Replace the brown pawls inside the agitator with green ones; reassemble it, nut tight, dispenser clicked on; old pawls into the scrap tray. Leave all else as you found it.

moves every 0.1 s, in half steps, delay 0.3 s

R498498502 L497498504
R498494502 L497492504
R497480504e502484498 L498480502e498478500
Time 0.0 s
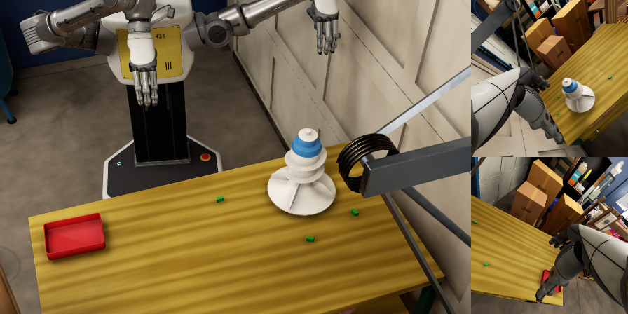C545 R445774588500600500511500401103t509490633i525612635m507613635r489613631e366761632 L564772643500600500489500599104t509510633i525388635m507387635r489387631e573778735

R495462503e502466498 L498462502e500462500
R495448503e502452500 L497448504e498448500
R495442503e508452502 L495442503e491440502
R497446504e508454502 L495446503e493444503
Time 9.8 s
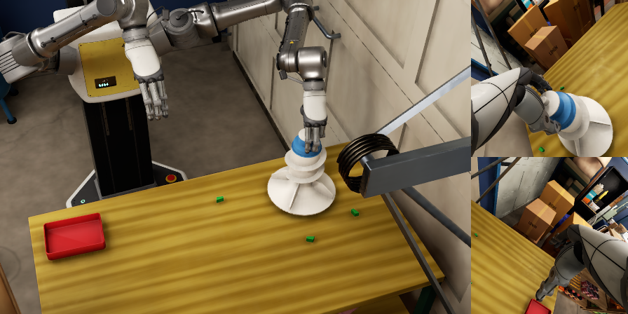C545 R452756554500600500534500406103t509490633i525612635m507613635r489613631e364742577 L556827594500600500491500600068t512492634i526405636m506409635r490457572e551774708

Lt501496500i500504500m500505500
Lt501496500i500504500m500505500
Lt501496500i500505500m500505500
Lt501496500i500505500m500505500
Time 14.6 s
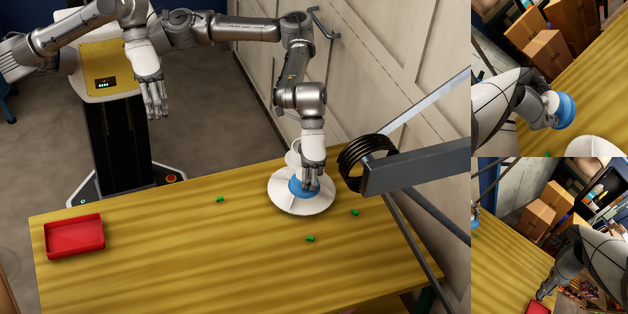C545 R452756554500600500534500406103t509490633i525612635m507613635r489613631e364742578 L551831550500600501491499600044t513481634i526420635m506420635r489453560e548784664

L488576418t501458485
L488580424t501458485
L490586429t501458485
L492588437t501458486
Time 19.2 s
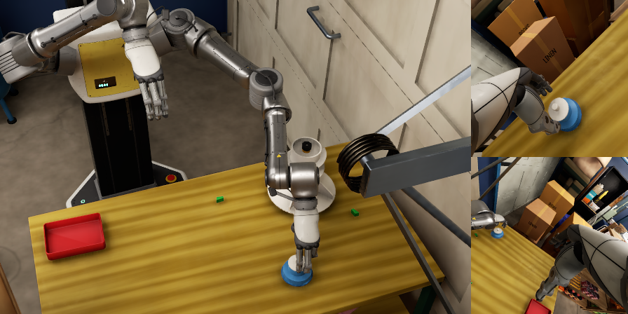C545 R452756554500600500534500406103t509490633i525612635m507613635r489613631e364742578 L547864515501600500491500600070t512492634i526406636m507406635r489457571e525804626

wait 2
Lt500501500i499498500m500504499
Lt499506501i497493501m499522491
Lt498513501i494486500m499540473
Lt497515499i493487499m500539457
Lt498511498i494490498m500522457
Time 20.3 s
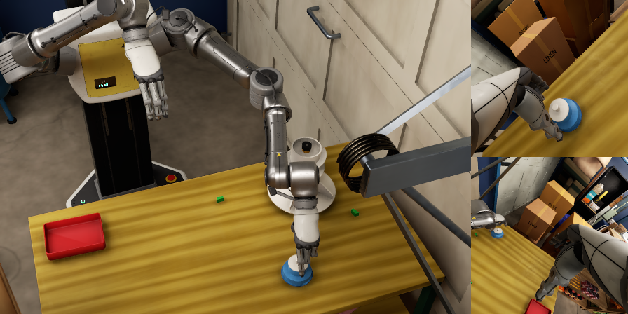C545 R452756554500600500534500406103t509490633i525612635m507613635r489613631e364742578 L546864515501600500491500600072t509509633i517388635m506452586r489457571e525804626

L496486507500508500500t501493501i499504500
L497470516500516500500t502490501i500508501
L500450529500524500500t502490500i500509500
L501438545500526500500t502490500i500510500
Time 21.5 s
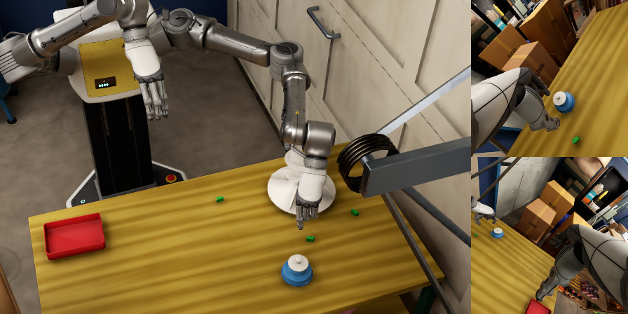C545 R452756554500600500534500406103t509490633i525612635m507613635r489613631e364742578 L549842536502600499525501597036t513485634i516413635m506453580r489457571e542793648

L509460608504530501500e520478573
L509462608502530500500e517478571
L509468608502528502500
L511474608502528502500
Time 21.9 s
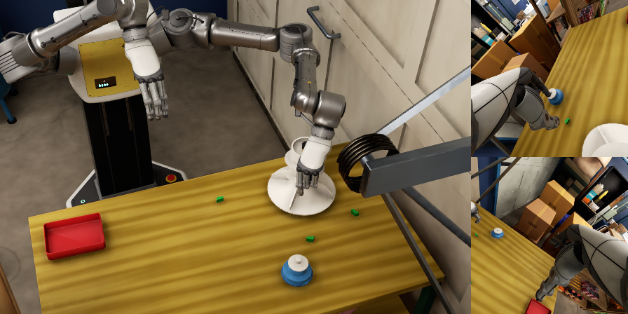C545 R452756554500600500534500406103t509490633i525612635m507613635r489613631e364742578 L552832557501600499543501590032t513483634i516416635m506453580r489457572e550788666

L511484602504528503500
L509492591504528501500
L507502569502526500500
L503510547502522500500
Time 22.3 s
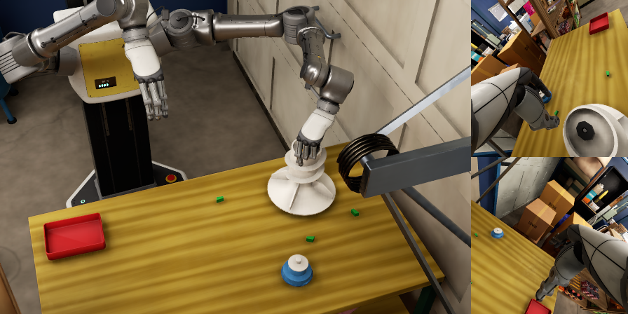C545 R452755554500600500534500406103t509490633i525612635m507613635r489613631e364742578 L555826581501600498562501578031t513482634i516416635m506453580r489457571e553783686

L501510527502514502500
hold
hold
hold
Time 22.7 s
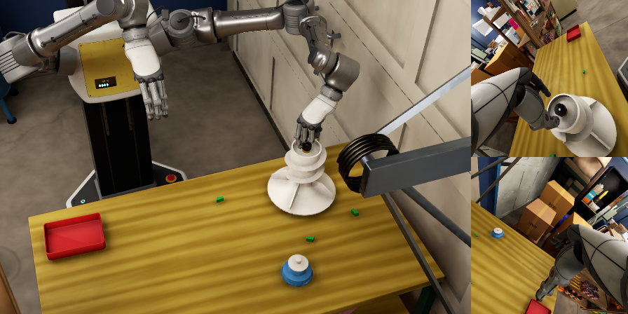C545 R452755554500600500534500406103t509490633i525612635m507613635r489613631e364742578 L556827593501600499574500568032t513482634i516416635m506453580r489457571e554783692

hold
hold
L498498500
hold
hold
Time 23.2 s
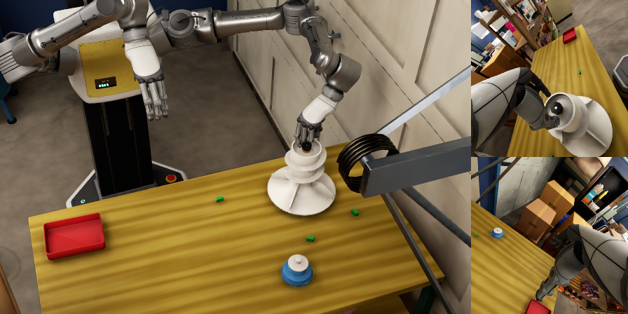C545 R452756554500600500534500406103t509490633i525612635m507613635r489613631e364742578 L556827594500600499575500566031t513482634i516416635m506453580r489457571e554783692

hold
L498504502500494498500t501496500i500503500
L496510501502490498500t501494500i500505500
L496518501
L498522502500498500500t501496500i500505500
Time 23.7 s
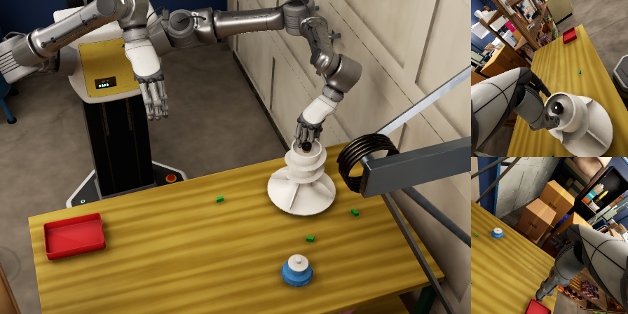C545 R452756554500600500534500406103t509490633i525612635m507613635r489613631e364742578 L556827594500600500575500566031t513482634i516416635m506453580r489457571e554783692

L498520502t501497500i500505500
L498514502t501497500i500505500
Lt501496500i500505500
Li500505500
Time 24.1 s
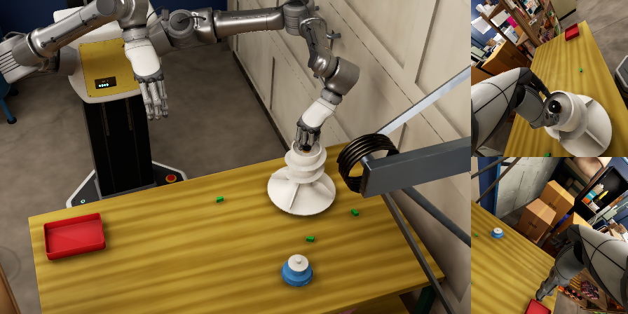C545 R452756554500600500534500406103t509490633i525612635m507613635r489613631e364742578 L556831594500600501572499569023t514477634i517421635m506453580r489457571e554784693

L496498501t501496500i500505500
Lt501496500i500505500
Li499500500
Li500504499
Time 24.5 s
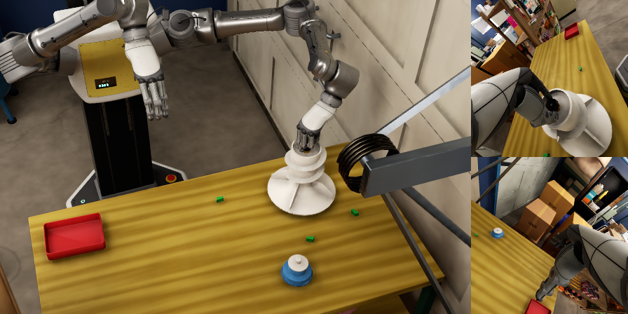C545 R452756554500600500534500406103t509490633i525612635m507613635r489613631e364742578 L556833594500600500572499569015t515472634i517428636m507453580r489457571e554785693

Lt500491498i501511497m500500498r500500498
Lt501485496i502517495m500500496r500500497
Lt501484495i503518494r500500497
Lt501483495i503518494m500500497r500500497
L497498504500496500500t501483495m500500497r500500497
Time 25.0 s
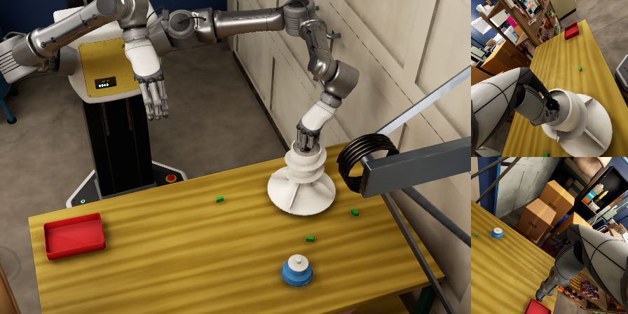C545 R452756554500600500534500406103t509490633i525612635m507613635r489613631e364742578 L556833594500600500572500569012t515470634i516430635m507453578r489457570e554785693

L497496504500480500500t501483495m500500497r500500497e500490512
L497496504500460500500t501483495m500500497r500500497
L497498504500442500500t501483495m500500497r500499497
L497498504498432498500t501483495m500500497r500499497
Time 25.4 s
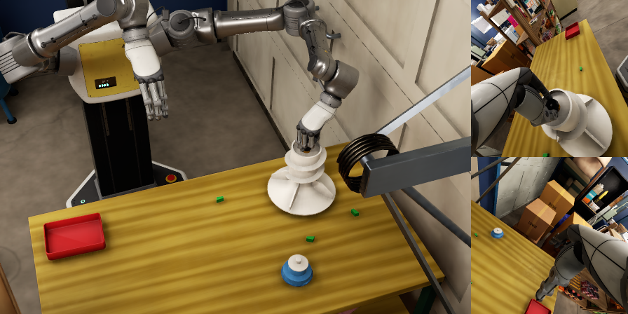C545 R452756554500600500534500406103t509490633i525612635m507613635r489613631e364742578 L556833594500600500571500571011t515469634i517431635m507453575r489457566e554785693

L497498504498438498500t501483495m500500497
L497498504498450500500t501483495m500499497r500499498
L498498502498472500500t501483495
L498498502500488500500t501484495m500499498r500499499
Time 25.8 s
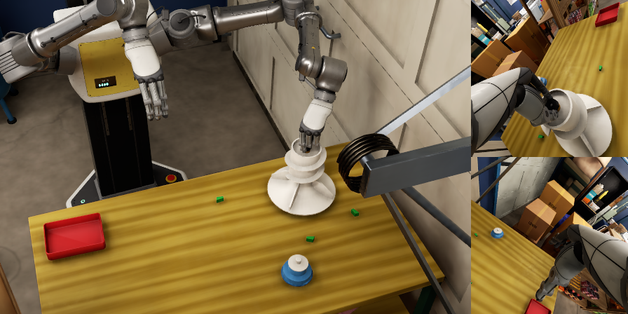C545 R452755554500600500534500406103t509490633i525612635m507613635r489613631e364742577 L556833594501600501534499594011t515469634i517431635m507453570r489456562e553779703

Lt501483495r499498499
Lt501484495
L497496504498498500500t501483496
L497498504498482500500t501483496
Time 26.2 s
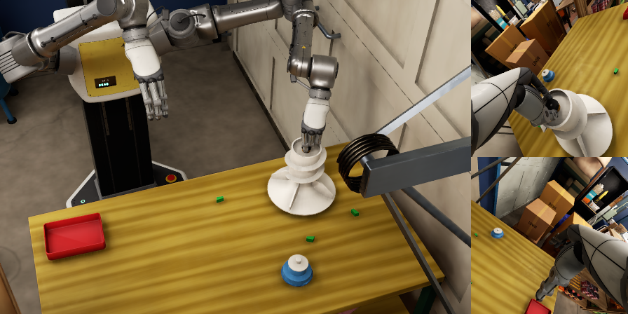C545 R452756554500600500534500406103t509490633i525612635m507613635r489613631e364742577 L556833594500600500521500598012t515469634i517431635m507452568r489454561e553779705

L497498504500462498500t501483495
L497498504502442498500t501483495
L498498502500428500500t501484495
L498498502498414500500t501484495
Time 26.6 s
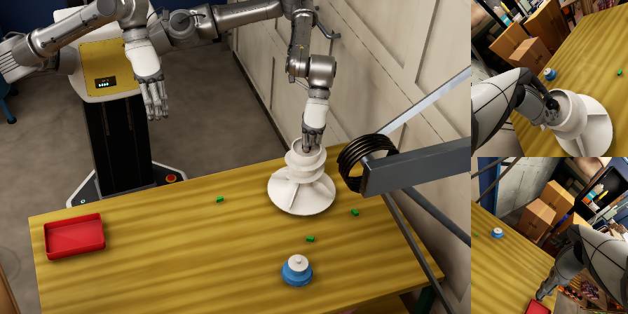C545 R452756554500600500534500406103t509490633i525612635m507613635r489613631e364742577 L556833594500600500513500599012t515469634i517430635m507452567r488453560e552778706

L498498502498406498500t501484495
L498498502500400498500t500484495e508516451
L498498502500402498500t500484495
L498498502500414498500t500484496
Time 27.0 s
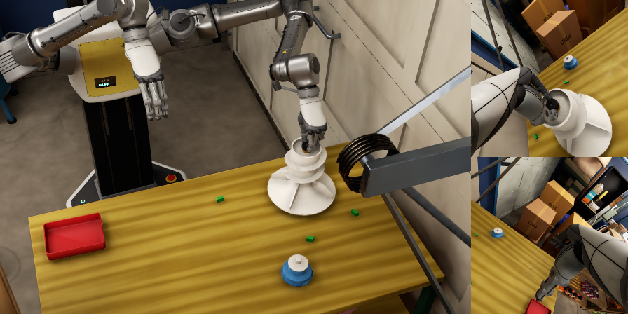C545 R452755554500600500534500406103t509490633i525612635m507613635r489613631e364742577 L556833594500600500454500589012t515469634i517430635m507452567r488453560e553779706

L498498502500432498500t501484495
L498498502500460498500t501483495
Lt501483495
Lt501483495
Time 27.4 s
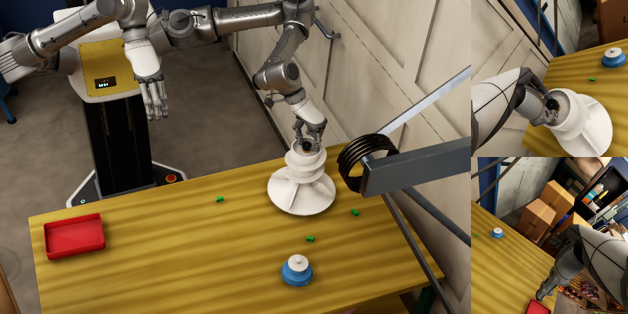C545 R452756554500600500534500406103t509490633i525612635m507613635r489613631e364742578 L556833594500600500414500551012t515469634i517431635m507452567r488453560e554781698

L498498502t501483495
Lt500487497i501513497
Lt500496499i500505499
Lt500501500i501500500
Li501499500
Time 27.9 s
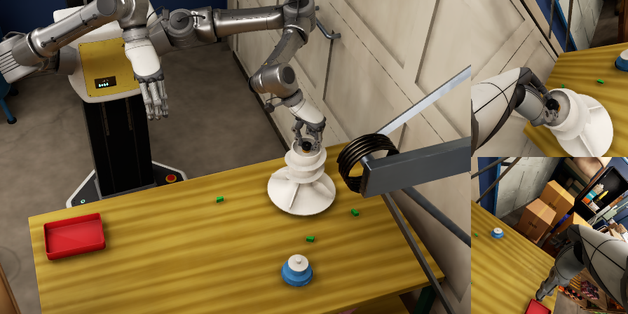C545 R452756554500600500534500406103t509490633i525612635m507613635r489613631e364742578 L556833594500600500409500541012t515469634i517431635m507452567r488453560e554783693

hold
Lt500501500i500499500
Lt500503500i500497500
Lt499507500i500493500m500501504r500501503
L498496502502500502500t499505500i499494500m500501506r501503507
L496492501507500514500m500500507r501503507
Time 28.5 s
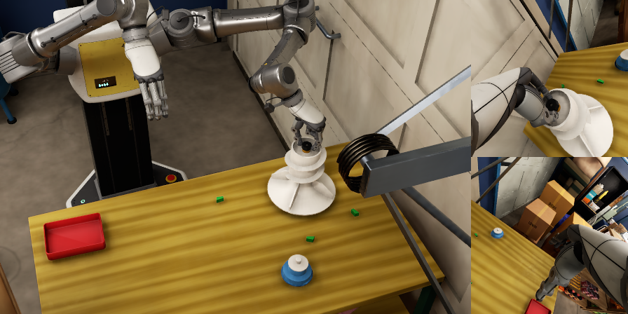C545 R452756554500600500534500406103t509490633i525612635m507613635r489613631e364742578 L556833594500600500409500541016t515472634i517428636m507452567r488453560e554783693

L496486501511500525500m500500507r500502507
L494484501511500527500m500500506
L493486505508500522500m500500502r500500503
L493492515506504511500m500500502
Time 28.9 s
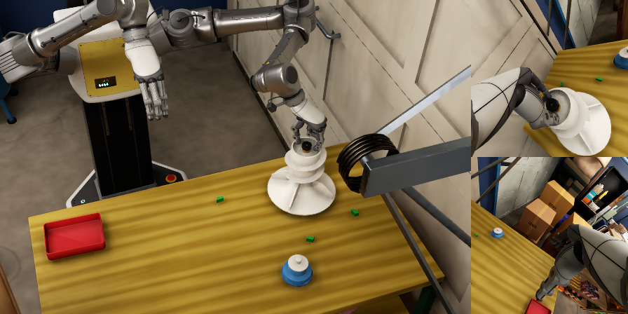C545 R452756554500600500534500406103t509490633i525612635m507613635r489613631e364742578 L556833594494600504409493541024t514477634i516422636m507452574r489456567e554783692

L493494527501510504500m500500502
L489496535500512500500
L483496533500510500500
L477498524500510500500i500505499
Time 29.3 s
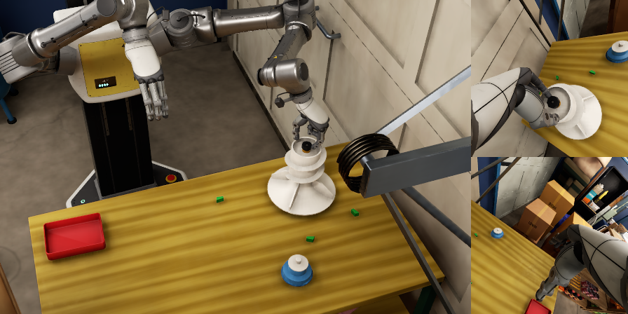C545 R452756554500600500534500406103t509490633i525612635m507613635r489613631e364742578 L555831597482598509412479543025t514477634i516419636m507453579r489456571e553781693

L471498515500512500500
L471498504500512500500i501506499
L470496496500510500500
L472498486500512500500
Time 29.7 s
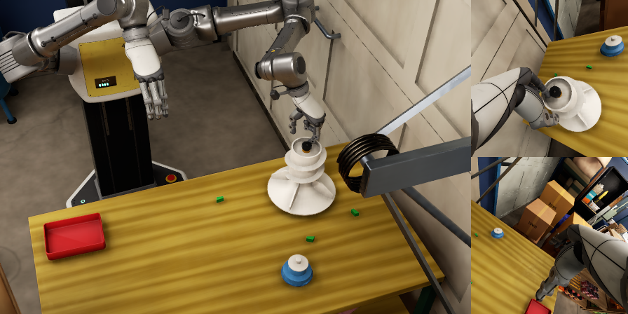C545 R452755554500600500534500406103t509490633i525612635m507613635r489613631e364742578 L551831602483598510416480550025t514477634i516420635m507453580r489456571e553779699

L478498479500512500500
L489500473500512502500i500498500
L500500471500512502500i500497501e501506474
L509498475500510500500i500496501e500502478
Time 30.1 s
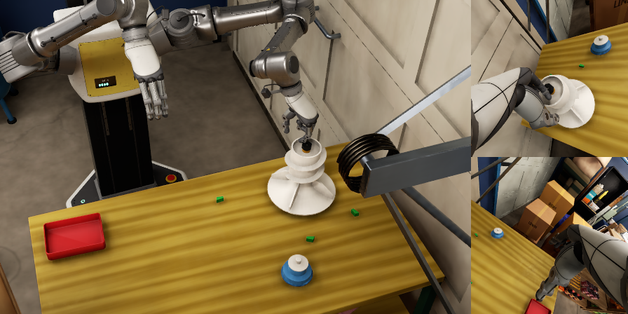C545 R452755554500600500534500406103t509490633i525612635m507613635r489613631e364742577 L546831600484598512420480556022t514477634i517426634m507453580r489456571e553780697

L516496481500510500500
L523498488500510500500i499494501
L529498496500510500500i499493501
L531498506500510500500i499493501
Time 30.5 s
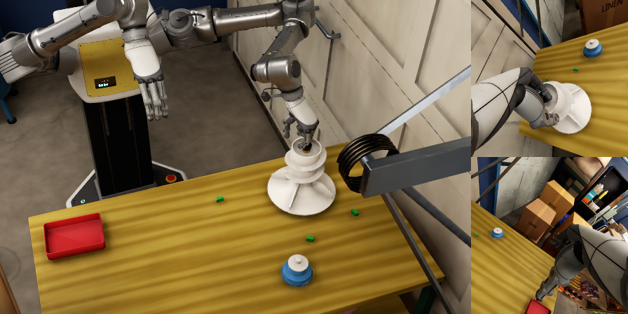C545 R452756554500600500534500406103t509490633i525612635m507613635r489613631e364742578 L548831595484598514424479562022t514477634i517426635m507453580r489456571e553780693

L529498518500510498500i498493500
L523498527500510498500
L514498531498510500500i498500500
L504496531500510500500i499502500
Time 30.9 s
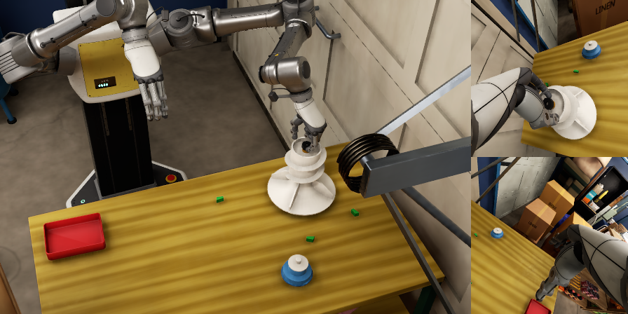C545 R452756554500600500534500406103t509490633i525612635m507613635r489613631e364742578 L554831595485598515430479568026t514477634i517418636m507453580r489456571e553780695

L494496531500512500500i500504500
L487496526500512500500i501504500
L479498522500510500500i501506499
L473498515500510500500i501507499
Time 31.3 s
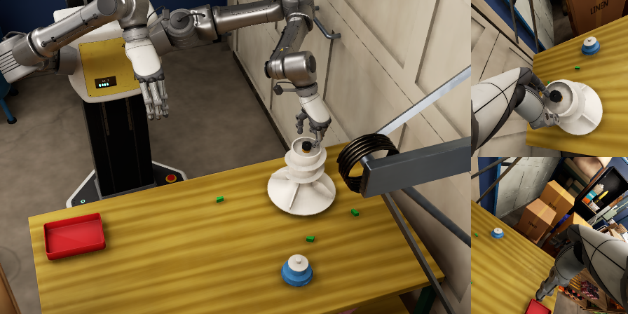C545 R452755554500600500534500406103t509490633i525612635m507613635r489613631e364742578 L556831601487598516435479573027t514477634i515416636m507453580r489456571e553778702

L468496508500510500500
L468496496500512500500i502506500
L471498484500512500500
L480500478500512502500
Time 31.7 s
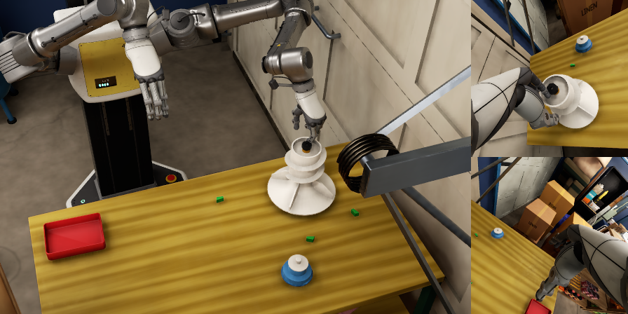C545 R452755554500600500534500406103t509490633i525612635m507613635r489613631e364742577 L552831605488598517440480577024t514477634i515422635m507453580r489456571e552777706

L489498475500512502500i500498500
L499498475500512500500
L507498475500510500500i500495501
L518498479500510500500i500495501
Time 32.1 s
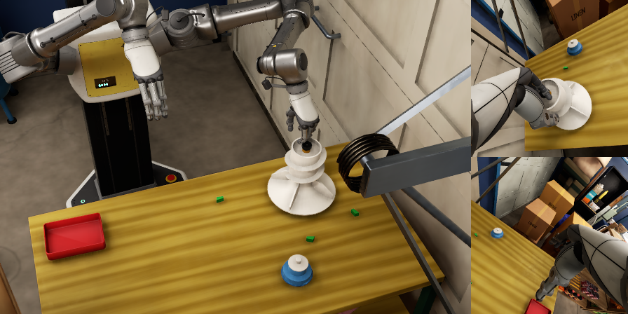C545 R452756554500600500534500406103t509490633i525612635m507613635r489613631e364742577 L548830601489598518447479582021t514477634i517427635m507453580r489456571e553778702

L523498484500510500500i499493501
L529498496500510500500i498493501
L531498506500510500500
L529498516500510498500i498497500
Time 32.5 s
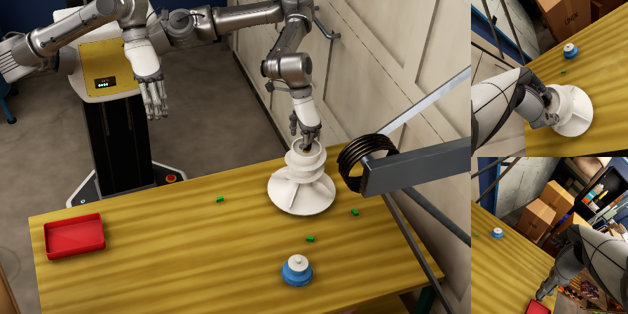C545 R452756554500600500534500406103t509490633i525612635m507613635r489613631e364742578 L551830596490598519454479586023t514477634i518424635m507453580r489456571e553780698

L524498523500510498500
L517496530500510500500i499502500
L506496532500510500500i499504500
L496496532500510500500i500505499
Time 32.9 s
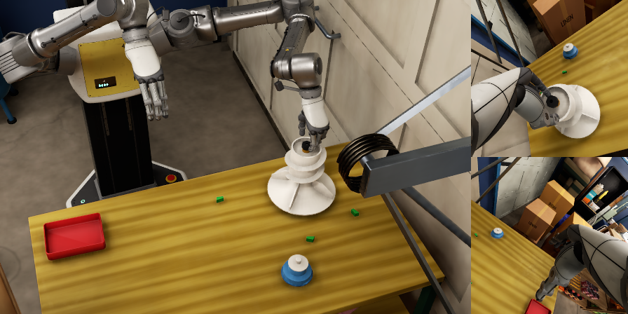C545 R452756554500600500534500406103t509490633i525612635m507613635r489613631e364742578 L556831597492598519460479589026t514477634i516417636m507453580r489456571e553780699

L486498528500510500500i500505499
L479498522500512500500i501506499
L473496515500512500500i501506500
L468496506500512500500
